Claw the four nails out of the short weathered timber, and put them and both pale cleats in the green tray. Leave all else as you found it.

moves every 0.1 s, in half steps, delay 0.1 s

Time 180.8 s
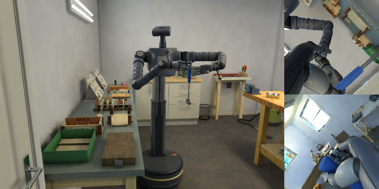C513 R588535651600500493493496400026t515524624i521565626m504564626r487564622l472559609e488586713 L615557677435509424572475435096t515512623i521395624m504393625r487393622l472396602e687528770

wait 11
Rt503532489
hold
hold
hold
hold
hold
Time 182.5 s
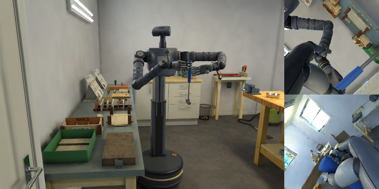C513 R588535651600500493493496400026t515524624i521565626m504564626r487563622l472559609e488586713 L615557677435509424572475435096t515512623i521395624m504393625r487393622l472396602e687528770

hold
hold
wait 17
R494498501
R464498496500504500500
R431496490500510500500
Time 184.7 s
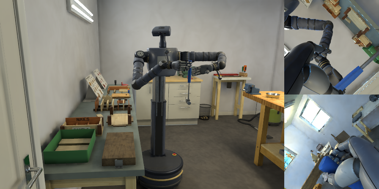C513 R587535651600500493493496400026t515524624i521565626m504564626r487564622l472559609e487586713 L615557677435509424572475435096t515512623i521395624m504393625r487393622l472396602e687528770

R407496486500512500500
R395496484498514500500e428500518
R393498484498514500500e423496523
R393498486500514500500e426494528
R394498490500514500500e428494532
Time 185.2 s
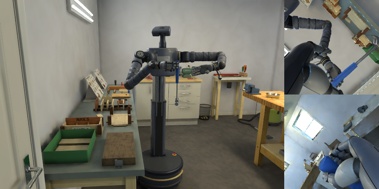C513 R560535646598499480480496402026t515524624i521565626m504564626r487564621l472559609e471587718 L615557677435509425572475435096t515512623i521395624m504393625r487393622l472396602e687528770

R395496494500514500500e429494537
R394496500500516498500e430492541
R392498504500516498500
R391498506500516500500
R393496510500516500500
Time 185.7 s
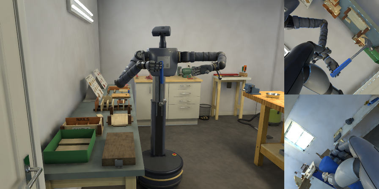C513 R530536644594499466466496406026t515524624i521565626m504564626r487564621l473559609e450585729 L615557677435509425572475435096t515512623i521395624m504393625r487393622l472396602e687528770

R394496515498516500500
R395498519498516500500
R397498521500518500500e443476572
R397498523500518500500
R396496527500518500500
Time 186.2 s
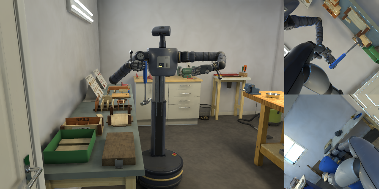C513 R501535648587500451451496413026t515524624i521565626m504564626r487563621l473559609e433580747 L615557677435509425572475435096t515512623i521395624m504393625r487393622l472396602e687528770

R395498531500518498500
R397498533500518498500
R399498536500518500500
R400498538500518500500
R400500540498518500500
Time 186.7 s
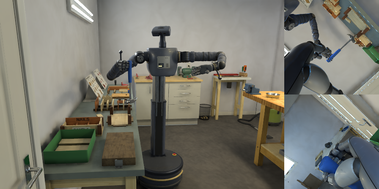C513 R472535656578499437437496422026t515524624i521565626m504564626r487563621l473559609e425575770 L614557677435509425572475435096t515512623i521395624m504393625r487393622l472396602e687528770

R399500544498518500500e501490579
R399498546500518500500e501484577
R401498548500520498500e506484574
R402500552500520498500e510484573
R405500555500518500500
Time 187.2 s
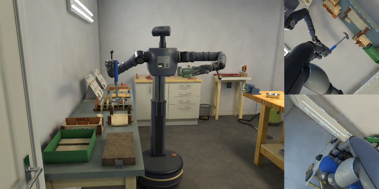C513 R444536668566499425425496434026t515524624i521565626m504564626r487564621l473559609e425571791 L614557677435509425572475435096t515512623i521395624m504393625r487393622l472396602e687528770

R409498558500516500500t502532489i499480492m500493497r501494498
R411496560498516500500e525498557
R412496562498518500500e538532539
R416498567500516500500e537530533
R419498569500514500500
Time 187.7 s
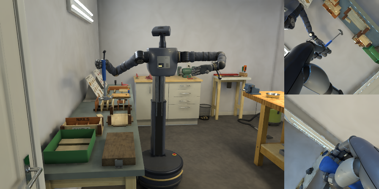C513 R418536684553499415415496447026t514524624i520565625m503564625r488563621l472559609e431570808 L614557678435509425572475435096t515512623i521395624m504393625r487393622l472396602e687528770

R421498572498516500500
R423498574500516500500
R426496577500516500500
R430496579498514500500
R433498582500514500500
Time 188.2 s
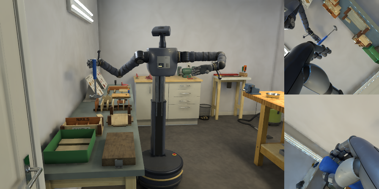C513 R396536704540499408408496460026t514523624i520565625m503564625r488563621l472559609e439575816 L614557678435509425572475435096t515512623i521395624m504393625r487393622l472396602e687528770

R437498587500514500500e523506520
R442496590500514500500
R444496592498514500500
R448496593498514500500
R452496593500514500500
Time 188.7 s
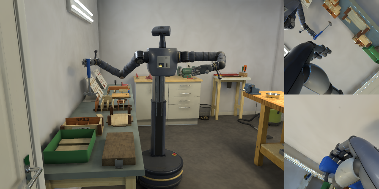C513 R378536729527498404404496473026t514523624i520565625m503564625r488563621l472559609e446578820 L614557678435509424572475435096t515512623i521395624m504393625r487393622l472396602e687528770

R455496596500514500500
R461498599500512500500
R467498602500512500500e515492521
R470496604500514500500e516490523
R474496605500512500500e515490521
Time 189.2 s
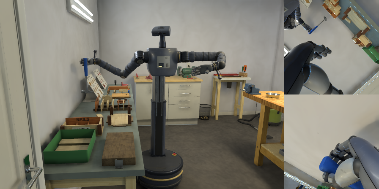C513 R365536756515499401401497485026t514523624i520565625m503564625r488563621l472559609e450578825 L614557678435510425572475435096t515512623i521395624m504393625r487393622l472396602e687528770

R478502604498512500500
R479518598498512500500
R479540588500510500500
R485568564500508500500
R492590537t504532489i501481494r501495498l499500500
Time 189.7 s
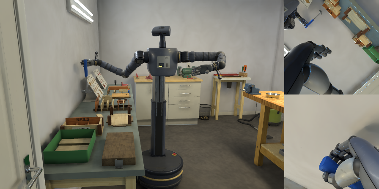C513 R359543783504498400400497496026t514523624i520565625m503564625r488563621l472559609e454577828 L614557678435509425572475435096t515512623i521395624m504393625r487393622l472396602e687528770

R497600516500502500500
R502598502
R502590498
R502576498
R502560498
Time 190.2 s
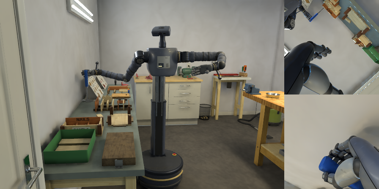C513 R358570786502498400400497498026t515523624i521565626m504564625r489564621l472559609e458587821 L614557678435510424572475435096t515512623i521395624m504393625r487393622l472396602e687528770

R502546500
R502524500
hold
Ri498480493r500496498l501500500
hold
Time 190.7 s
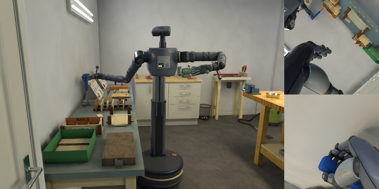C513 R358578786503498400400496498026t515523624i522565626m504564625r489564621l472559609e458590817 L615557678435509424572475435096t515512623i521395624m504393625r487393622l472396602e687528770

hold
hold
hold
R501500468512500500500r500497499
R501498433524500500500
R503502413533500499500
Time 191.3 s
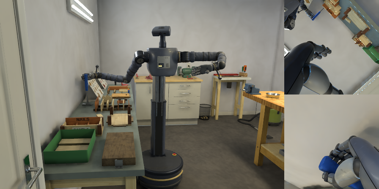C513 R358578781503504400400496497026t515524624i520565626m504564625r488564621l472560609e459590818 L615557678435509424572475435096t515512623i521395624m504393625r487393622l472396602e687528770

R502508405536500500500e501484520
R502516403536500500500
R502522403537500498500
R500528405537502498500
R500536407538502500500m501493498l499500500
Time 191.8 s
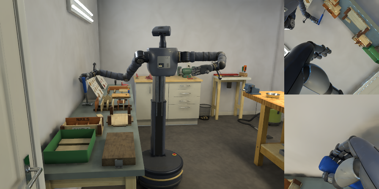C513 R359583755503538407400497496026t515524624i520565626m504564625r488564621l472560609e457586822 L615557678435509424572475435096t515512623i521395624m504393625r487393622l472396602e687528770

R501542409538500500500
R501548411536500500500
R500554415536502500500
R502560419538502500500
R501566425538502500500
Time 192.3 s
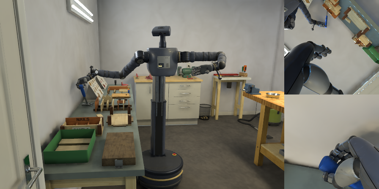C513 R359597731502567426400498495026t515524624i520565626m504564626r488564621l472560609e446579819 L615557678435509424572475435096t515512623i521395624m504393625r487393622l472396602e687528770

R500570429538502500500
R501574435538500500500
R500580439536500500500
R501584445536502500500
R502586452538502500500e466494427
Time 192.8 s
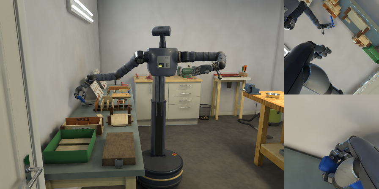C513 R359618713502589454400499494026t515524624i520565626m504564626r488564621l472560609e434579802 L615557678435509424572475435096t515512623i521395624m504393625r487393622l472396602e687528770

R501588460538500500500e470492426
R500588465536500500500e479498419
R500584474532502501500e489504421
R501576480528502501500
R502562488524500500500
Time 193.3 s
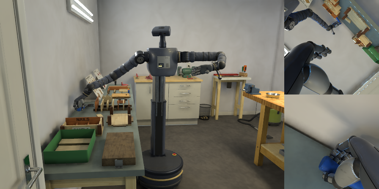C513 R359643705501599487400501495026t515524624i520565626m504564626r488564621l472560609e427578781 L614557678435510424572475435096t515512623i521395624m504393625r487393622l472396602e687528771

R501548492518500501500
R501526496510500502500
hold
Rt502531490r500498500l500499500
hold
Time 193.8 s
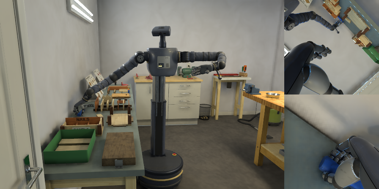C513 R359651704501600498400501495026t515524624i520565626m504564626r488564621l472560609e428580770 L615557678435509424572475435096t515512623i521395624m504393625r487393622l472396602e687528770

hold
Rm500492497r500497499
R502502498
hold
hold
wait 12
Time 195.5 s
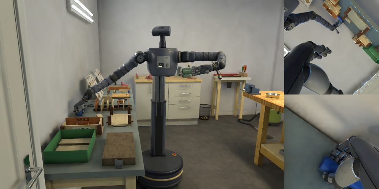C513 R359652704501600498400501495026t515524624i520565626m504564626r488564621l471559609e429581770 L615557678435509424572475435096t515512623i521395624m504393625r487393622l472396602e687528770

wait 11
Rt502524493i501484495m501494498r500498500l499499500
Rt500508498i501495498m500498499r500499500l499500500
Rt500499500i500501500m500501500r500501500l500501500
Rt500498500i499502500m500502500r500502500l500502500
Rt500498500i499503500m500503500r500504500l500503500
Rt500497500i499504500m500504500r500505500l500505500
Rt500491500i500511500m500512500r500511500l500518500
Ri501512500m500513500r500511500l500516501
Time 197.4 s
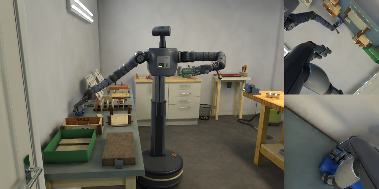C513 R359652703501600498400501495033t514520624i519569626m504568626r488569621l471563609e429581770 L615557678435509424572475435096t515512623i521395624m504393625r487393622l472396602e687528770

Rt501495500r500509500l500512500
Rl501507500
Ri501500500
Rt500501500l501502500
R500494500t500497500i501503500m500503500r500504500l501504500
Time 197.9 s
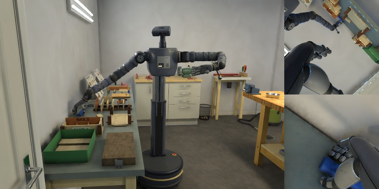C513 R359652703501600498400501495053t515512625i520581626m504581626r488580621l472583609e429581770 L615557678435509424572475435096t515512623i521395624m504393625r487393622l472396602e687528770

R500474500t500489500i500512500m500512500r500512500l501508499
R500450500t500481500i500520500m500519500r500519500l500513496
R504428501t500481499i500517499m500521499r500519500l500512495
R508414501t500486498i500509498l499512495
R514406502i500505498r500507500l500506497
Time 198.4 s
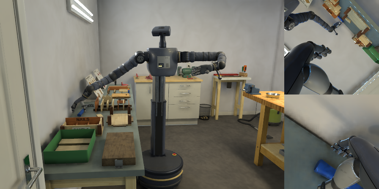C513 R360642703501600498400501495091t515494625i521601626m504600626r488600622l473596606e426577774 L615557678435509424572475435096t515512623i521395624m504393625r487393622l472396602e687528770

R522402502l500503499e481466529
R530400501l500502499
R538404502
R548408504
R554414505
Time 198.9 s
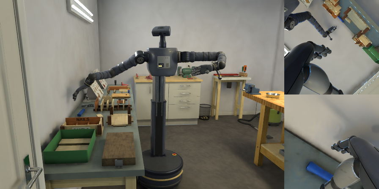C513 R367615704500600498400500495096t515488623i521601626m504606625r488607622l472604602e422570782 L615557678435509424572475435096t515512623i521395624m504393625r487393622l472396602e687528770

R554424505
R548438504e493488503
R530464503
hold
hold
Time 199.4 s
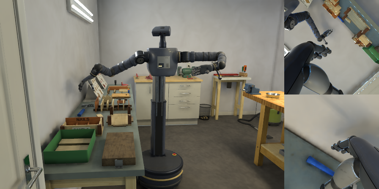C513 R379596705500600498400500495096t515488623i521601626m504606625r488607622l472604602e421568785 L615557678435509424572475435096t515512623i521395624m504393625r487393622l472396602e687528770

hold
hold
hold
hold
hold
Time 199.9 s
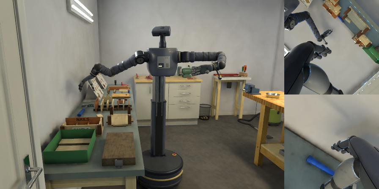C513 R379597705501600498400501495096t515488623i521601626m504606625r488607622l472604602e421568784 L615557678435509424572475435096t515512623i521395624m504393625r487393622l472396602e687528770

hold
hold
hold
hold
hold
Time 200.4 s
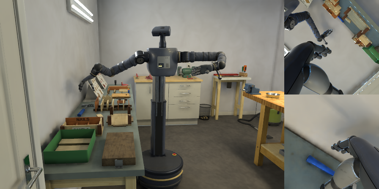C513 R379597705501600498400501495096t515488623i521601626m504606625r488607622l472604602e421568784 L615557678435509424572475435096t515512623i521395624m504393625r487393622l472396602e687528770

hold
hold
hold
hold
hold
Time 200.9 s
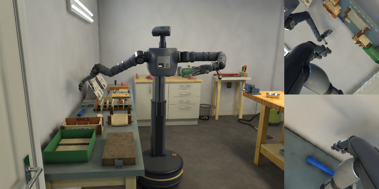C513 R379597705501600498400501495096t515488623i521601626m504606625r488607622l472604602e421568784 L615557678435509424572475435096t515512623i521395624m504393625r487393622l472396602e687528770

done
